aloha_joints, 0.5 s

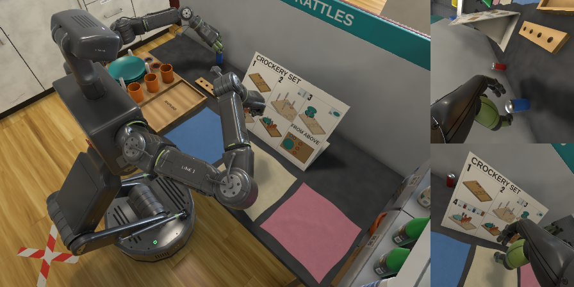R joints 127 71 -102 128 -100 86 -114, 414 -287 1019, 0 1 -100, 98 -18 0, 21, tips 15 29 124, 24 65 125, 7 65 125, -10 40 66, -21 39 59. L joints 82 37 -75 61 105 -56 -80, 675 206 900, 51 4 -86, -8 100 0, 48, tips 15 -17 124, 24 -80 126, 6 -80 125, -10 -40 65, -21 -39 59. Torso joints 323. Base. Camera -82 -699 1753, 37 44 -82, 77 -64 0
[1.434, 0.651, -1.305, 1.063, 1.830, -0.978, -1.404, 0.50, 0.015, -0.017, 0.124, 0.024, -0.080, 0.126, 0.006, -0.080, 0.125, -0.010, -0.040, 0.065, -0.021, -0.039, 0.059, 2.224, 1.247, -1.782, 2.226, -1.744, 1.501, -1.998, 0.22, 0.015, 0.029, 0.124, 0.024, 0.065, 0.125, 0.007, 0.065, 0.125, -0.010, 0.040, 0.066, -0.021, 0.039, 0.059, 0.323, 0.000, 0.000, 0.000]

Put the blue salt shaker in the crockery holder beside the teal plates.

[1.408, 0.584, -1.319, 0.929, 1.882, -0.953, -1.518, 0.50, 0.015, -0.015, 0.124, 0.024, -0.078, 0.125, 0.006, -0.078, 0.125, -0.010, -0.040, 0.066, -0.021, -0.039, 0.060, 2.225, 1.247, -1.781, 2.226, -1.743, 1.502, -1.998, 0.22, 0.015, 0.029, 0.124, 0.024, 0.065, 0.125, 0.007, 0.066, 0.124, -0.010, 0.040, 0.065, -0.021, 0.039, 0.060, 0.323, 0.000, 0.000, 0.000]
